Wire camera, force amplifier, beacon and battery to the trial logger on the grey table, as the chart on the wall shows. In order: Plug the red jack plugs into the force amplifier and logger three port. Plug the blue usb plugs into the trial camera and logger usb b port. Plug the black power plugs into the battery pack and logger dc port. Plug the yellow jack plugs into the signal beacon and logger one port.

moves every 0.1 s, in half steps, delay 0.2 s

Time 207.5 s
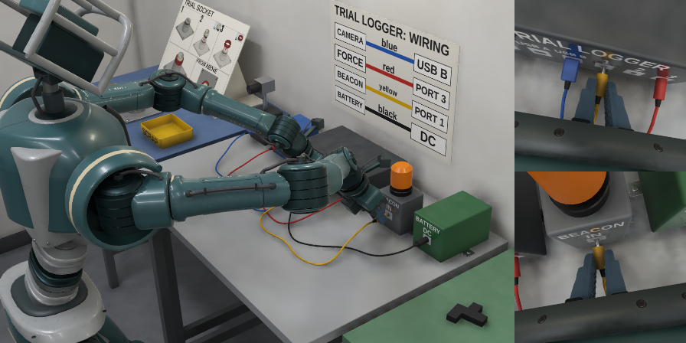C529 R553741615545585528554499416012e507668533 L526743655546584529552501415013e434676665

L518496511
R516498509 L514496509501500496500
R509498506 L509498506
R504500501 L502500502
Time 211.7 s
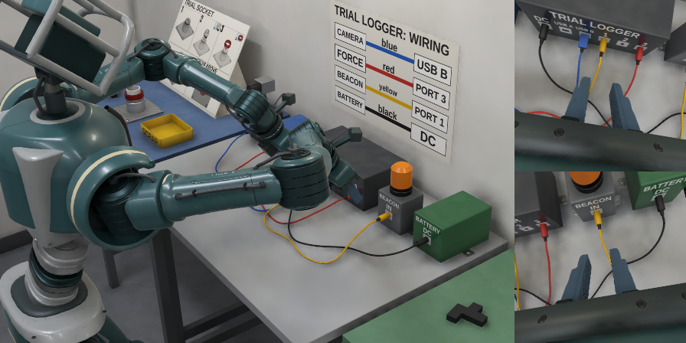C529 R536719604546584529554499416026e505654515 L510721644547583529552501414027e426659675

done
